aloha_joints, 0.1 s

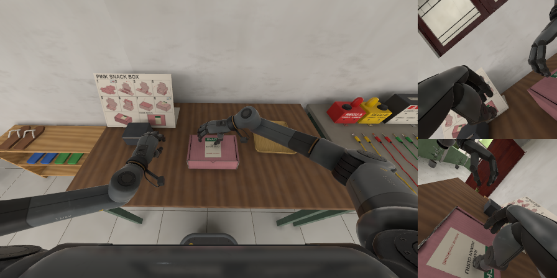R joints 46 46 -63 79 -58 43 104, 543 2 889, 4 32 -95, 11 94 32, 60, tips 17 8 124, 27 84 125, 6 85 125, -16 85 121. L joints 13 85 -64 134 -49 -55 119, 475 199 951, 63 -6 -77, -77 7 -64, 20, tips 16 -28 124, 25 -65 125, 6 -65 124, -14 -65 121. Torso joints 677. Base. Head 0 52. Camera 127 0 1425, 62 0 -78, 0 -100 0
[0.225, 1.489, -1.116, 2.331, -0.848, -0.966, 2.076, 0.21, 0.016, -0.028, 0.124, 0.025, -0.065, 0.125, 0.006, -0.065, 0.124, -0.014, -0.065, 0.121, 0.809, 0.804, -1.091, 1.383, -1.006, 0.752, 1.820, 0.63, 0.017, 0.008, 0.124, 0.027, 0.084, 0.125, 0.006, 0.085, 0.125, -0.016, 0.085, 0.121, 0.677, 0.000, 0.000, 0.000, 0.000, 0.899]

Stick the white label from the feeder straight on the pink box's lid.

[0.226, 1.488, -1.116, 2.329, -0.847, -0.965, 2.075, 0.21, 0.016, -0.028, 0.124, 0.025, -0.065, 0.125, 0.006, -0.064, 0.124, -0.014, -0.065, 0.121, 0.777, 0.812, -1.095, 1.430, -1.016, 0.714, 1.825, 0.64, 0.019, 0.008, 0.124, 0.027, 0.084, 0.125, 0.006, 0.084, 0.125, -0.016, 0.084, 0.121, 0.677, 0.000, 0.000, 0.000, -0.001, 0.900]
